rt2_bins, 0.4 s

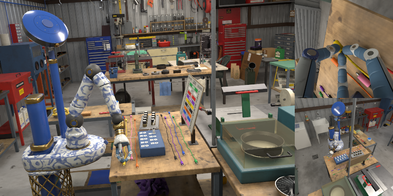R 365 -264 932, 9 -65 -75, 19 75 -63, 7, tips 0 -18 147, 8 1 143, -9 1 143. Base. Camera 471 -1662 1685, 3 96 -27, 100 -6 -7

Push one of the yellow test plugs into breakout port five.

0 134 145 164 201 70 75 240 128 128 128 128 128 128 128 128 128 128 128 128
